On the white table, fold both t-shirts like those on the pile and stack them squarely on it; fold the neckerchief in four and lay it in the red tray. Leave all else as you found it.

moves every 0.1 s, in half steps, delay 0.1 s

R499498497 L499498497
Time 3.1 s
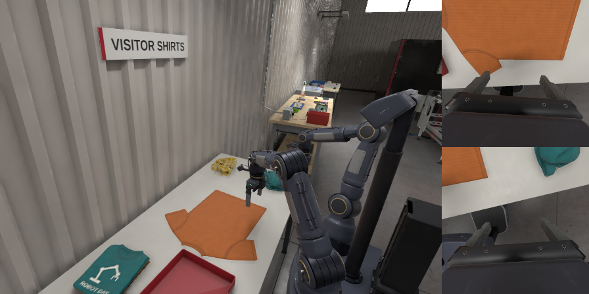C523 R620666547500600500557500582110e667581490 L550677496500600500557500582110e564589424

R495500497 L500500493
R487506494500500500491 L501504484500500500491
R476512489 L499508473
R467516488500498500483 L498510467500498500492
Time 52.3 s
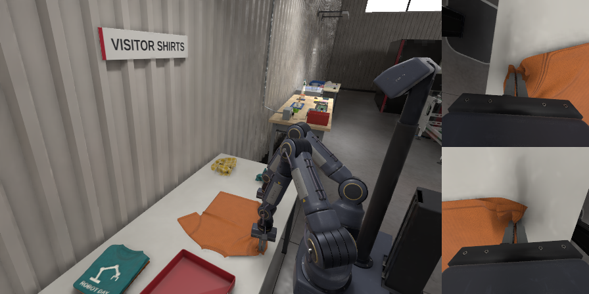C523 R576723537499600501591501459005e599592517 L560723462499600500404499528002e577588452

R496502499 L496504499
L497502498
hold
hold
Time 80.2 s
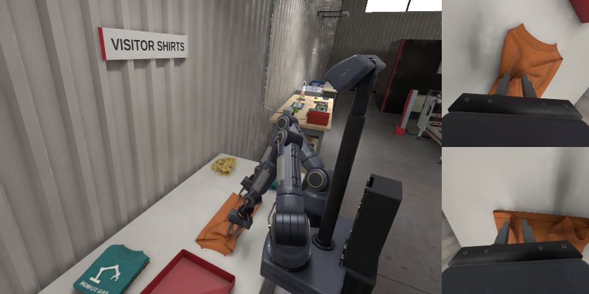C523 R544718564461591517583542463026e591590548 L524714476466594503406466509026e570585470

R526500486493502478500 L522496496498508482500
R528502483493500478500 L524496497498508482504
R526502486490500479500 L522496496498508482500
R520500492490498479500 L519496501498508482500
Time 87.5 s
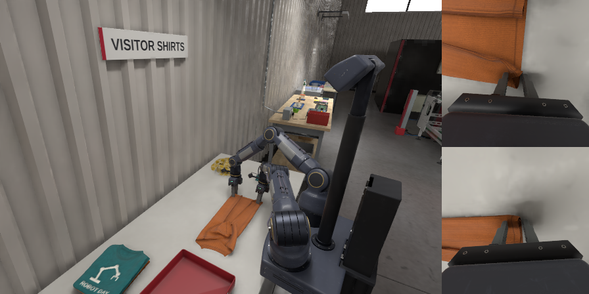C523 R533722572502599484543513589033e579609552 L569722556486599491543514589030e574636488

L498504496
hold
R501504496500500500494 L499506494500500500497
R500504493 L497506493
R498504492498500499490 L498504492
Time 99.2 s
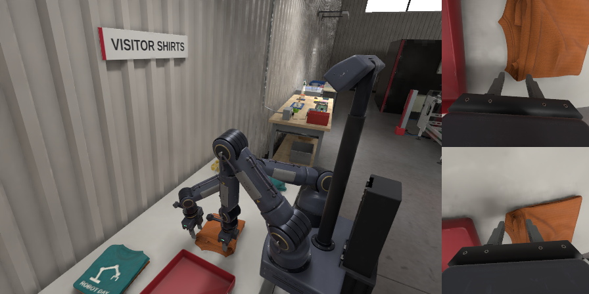C523 R483708471517597515543479588046e542618477 L519708454501597523543479588046e515574425

L502498501
hold
hold
hold
R507502504499500502505 L508504503499500502505
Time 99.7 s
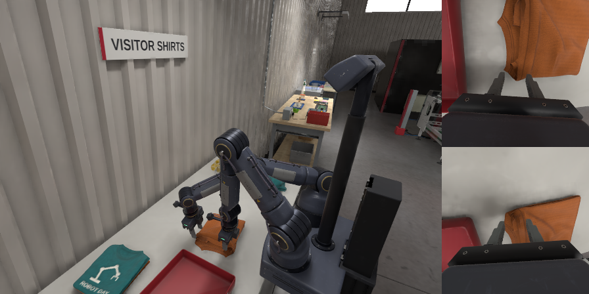C523 R483708471518597515543478588046e542619477 L519708454501597523543479588046e515574425

R511508509498500503511 L511508505496500502509
R512510511496500502500 L512510508
R511510509496500502515 L510512507497500501507
R508512506496500502500 L508514503497500501500
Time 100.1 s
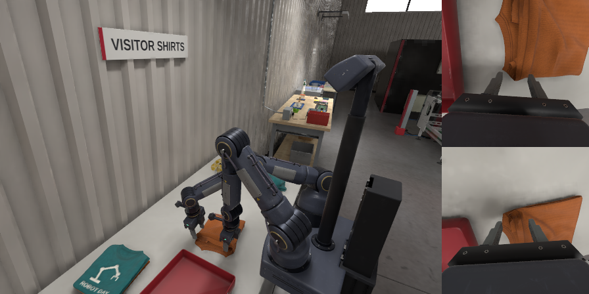C523 R484711472516598513543481588062e543616479 L520711455501598520543481588060e516576431

R507514504496500502500 L505514503496500502500
R504514501 L503514502
R504516501 L504516501
R503518499 L503518499
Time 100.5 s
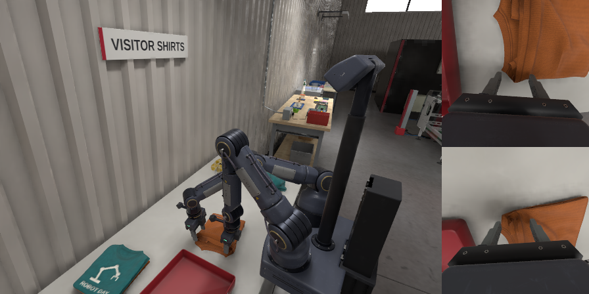C523 R485714473515598511543483589062e542617480 L521714456500598519543483589060e516579436

R502520501 L502522501
R500522500 L502522501
R501522498 L503520499
R501512498 L501512498
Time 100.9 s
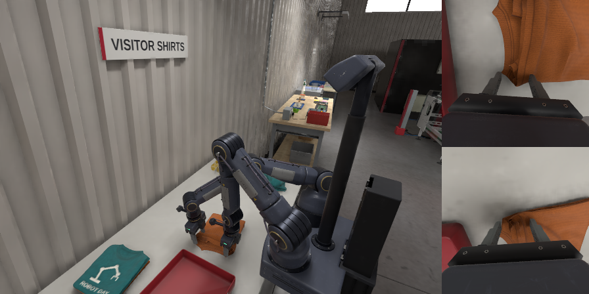C523 R485719473515598511543483588062e542621480 L521719456500598519543483589060e512584439

hold
hold
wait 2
R504502501 L504500501
R504504501 L504502501
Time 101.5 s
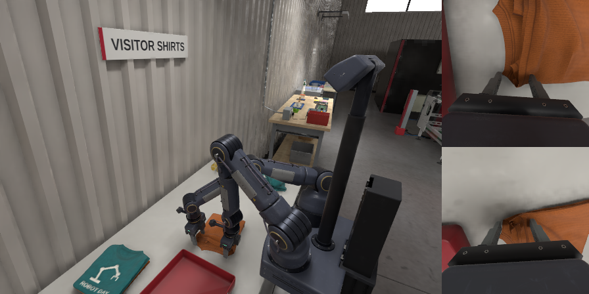C523 R485719472515598511543483588062e542621480 L521719456500598519543483589060e512584440

R503504502 L502504501
R503504502
R503504502 L502502501
R504504501 L504502501
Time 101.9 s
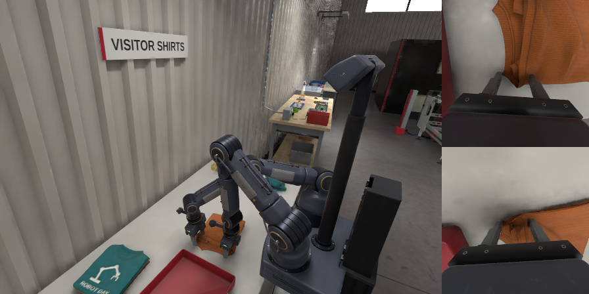C523 R485721473515598511543483588062e541622480 L521720456500598519543483589060e511585440

R503504499 L503504502
R503504502500500500495 L503504502500500500495
R504504505 L502502504
R506506506500500500490 L504502505502500501489
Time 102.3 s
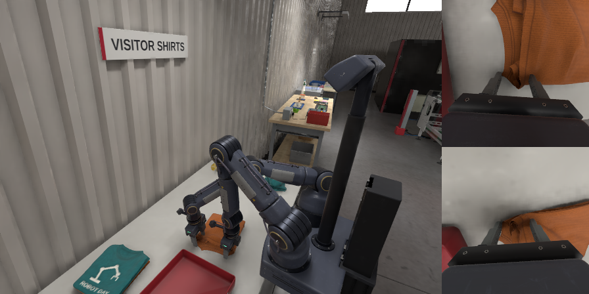C523 R485722473515598511543483589062e541622480 L521721456500598519543483589060e511586441

R506504509 L504502505
R508502510502500501492 L506502506500500500490
R508504510 L506502506500500500494
R507502507500502500495 L506502506500500500490
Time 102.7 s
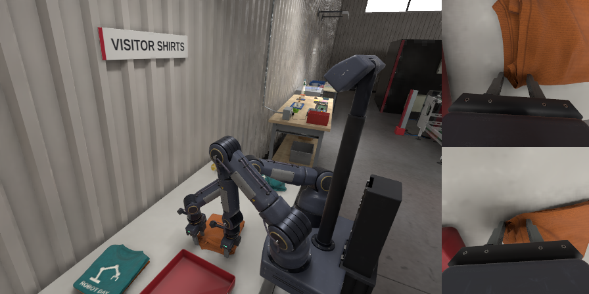C523 R486722474514598511543484589045e541621481 L521722457500598519543483588049e511587442

R507502507 L504502505
R506502506500500500494 L506502506500500500490
R504502508 L506502506500500500492
R506502506500500500494 L506500506500500500490
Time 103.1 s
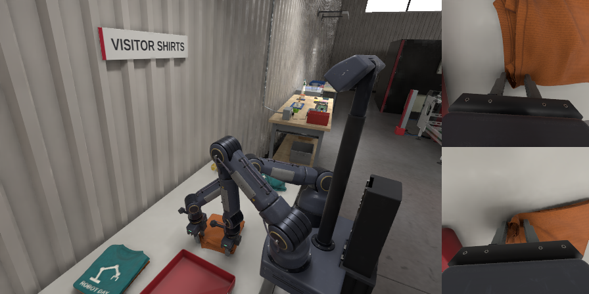C523 R486722475515598511544483588034e542620482 L522722458500598519543483588039e512587443

R506504506 L506500506500500500490
R506504506500500500494 L506502506500500500490
R506504506 L506502506
R506504506500500500493 L504502505500500500490
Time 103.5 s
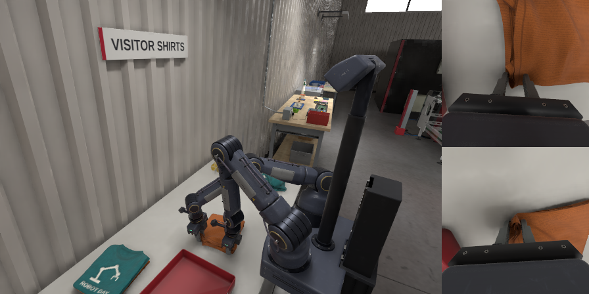C523 R487722476515598512544483588024e542620482 L522722459500598519543483589029e512587444

R506504506 L504502505500500500490
R506504506500500500492 L504502505499500502490
R506502506 L504502505499500502490
R504504505499500502493 L505502503500500500490
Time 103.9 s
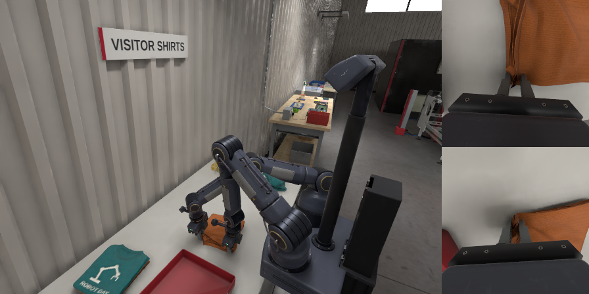C523 R487722477515598512544482588014e542619483 L523722461499598519543483589015e513587446

R504504505 L505502503498500499492
R506506506500500500495 L504504505498500499494
R506504506500500500495 L506504506500502500495
R506504506500500500495 L506504506500502500495
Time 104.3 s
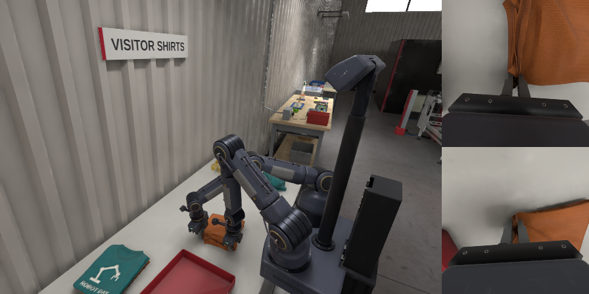C523 R488721478515598512544483588010e542618483 L523722461500598519543483589008e514587446

L505502503
R503504502
hold
L503504499
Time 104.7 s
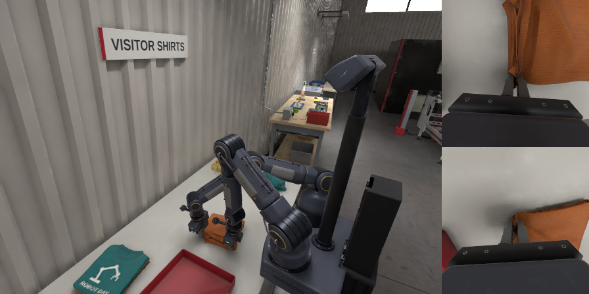C523 R488721479515598512544483588009e542618484 L524721462500598520544483588007e514586446

R503504502 L503502499
hold
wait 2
R503498502 L502498501
R505492503499500502500 L503492502497500501500
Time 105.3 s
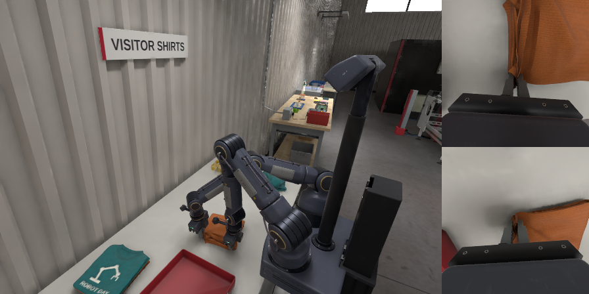C523 R488721479515598512544483588009e542618484 L524721462500598520544483588007e515586446

R507484504497500501500 L504484505
R507476507496500502500 L504478508496500502500
R506468506496500502500 L506470506496498502500
R506462509496500502500 L506464509496500502500
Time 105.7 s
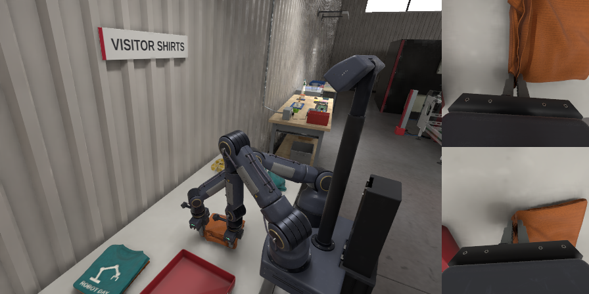C523 R489716480514599509544485589009e543613486 L524716463498599517543485589006e521581446

R506462509496500502500 L506462509496500502500
R506462509496500502500 L506464509496500502500
R507462507496500502500 L506464509494500501500
R506462509496500502500 L506462509494500501500
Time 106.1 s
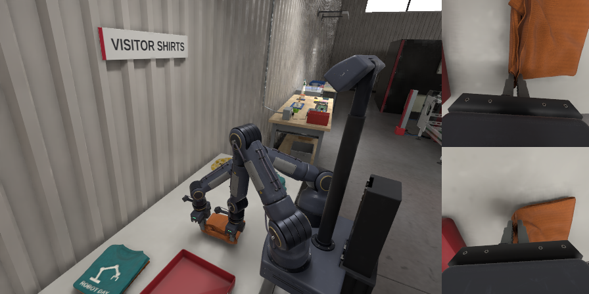C523 R490708482512599507544489589009e546605489 L525709465497599514543489589006e530573445

R507466507497500501500 L505466511496500502500
R506470506497500501500 L504472508
R504478505497500501500 L504478505497500501500
R502484504497500501500 L502484504
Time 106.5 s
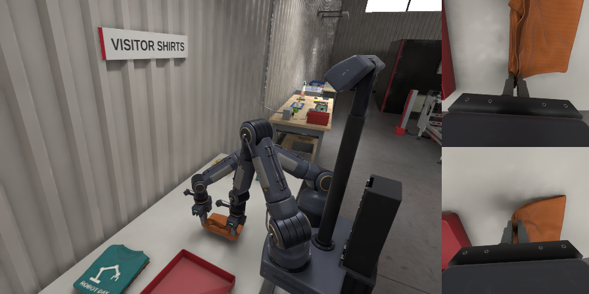C523 R490702483512599505544491589009e548601491 L526702467497599512544491590006e538568442

hold
R503496499 L503498499
L503498499
hold
hold
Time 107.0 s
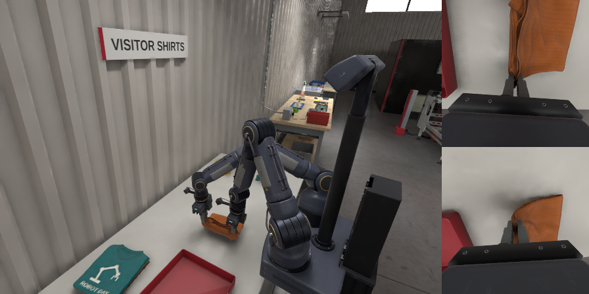C523 R490701484512599504544491590009e549600492 L526701467497599511544491590006e539568442

hold
R503490502499500502500 L505492503499500502500
R504480508499502502500 L507482507
R506468513496504502500 L508470513498502503500
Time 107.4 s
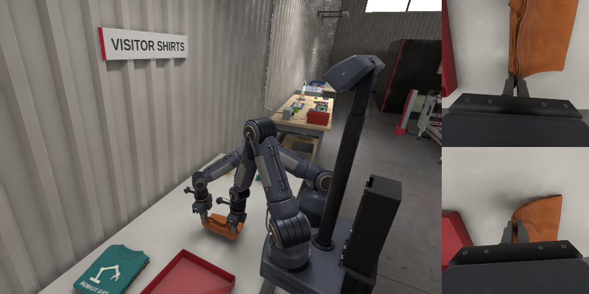C523 R491700484511599503544492589009e550599493 L526700468496599511544492590006e541567441

R506458516496504502500 L509464516496504502500
R507448522493504503500 L510454521493504503500
R507442529493504503500 L508448524493504503500
R506438535493504503500 L507444529493504503500
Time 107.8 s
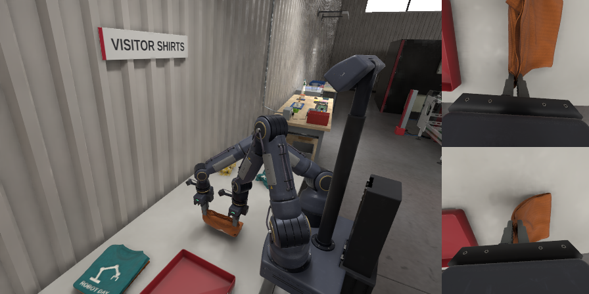C523 R492689489509600499547496588009e554592498 L528691472494600507546496589006e551562438

R504438537493504503500 L505444532492504504500
R503446538493506503500 L503448531494504506500
R503450538494506506500 L501452532495504504500
R502454540494510506500 L499456531493506503500
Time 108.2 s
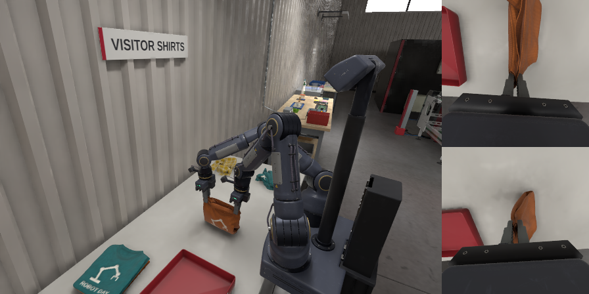C523 R492678497506600494550502587009e560586504 L528679479491600503549502587006e558560435

R500458543494512506500 L496458531492510504500
R498462547494514506500 L493460532494514506500
R498460547494516506500 L490462534494516506500
R496462550494518506500 L486462536494518506500
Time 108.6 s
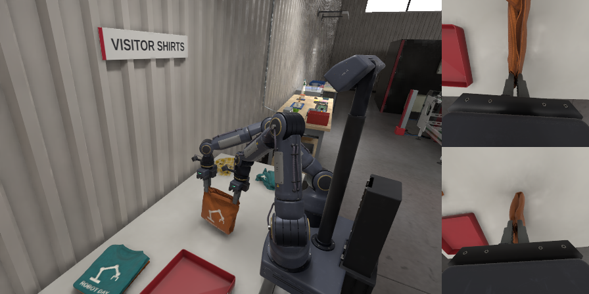C523 R492669507502599489558508581009e564583510 L526671486488599499556508582006e560560435

R493464553494518506500 L483464537494518506500
R491466557494518506500 L478466541494518506500
R490466558496518507500 L474468543494518506500
R489468560496516507500 L470468542496518507500
